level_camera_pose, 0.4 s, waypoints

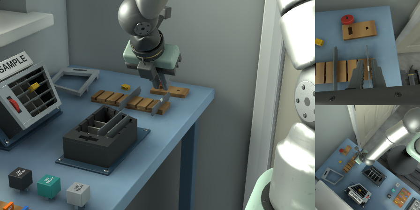R 17 420 1066, 22 82 53, 93 0 -38, 13. Base. Camera 487, 1 41 91, 100 -2 0
R504605516522582553593500462013 B500500500

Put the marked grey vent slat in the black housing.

R504614516521582553593500463013
